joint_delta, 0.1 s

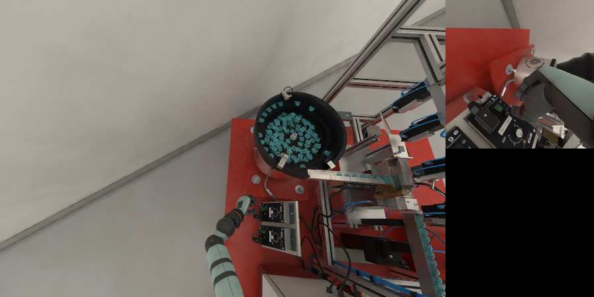R joints -13 -6 60 54 -21 -36, 279 -176 236, -23 -75 -62, 97 -15 -19, 18, tips 15 30 124, 22 63 125, 5 63 125, -11 40 66, -27 38 59. Torso joints 143. Base. Head -11 69. Camera 255 -11 1193, 35 -7 -93, -20 -98 0

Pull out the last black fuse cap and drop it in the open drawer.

R555501482459537492500t500500500i500500500m500499500r500500500l500500500 B500500500
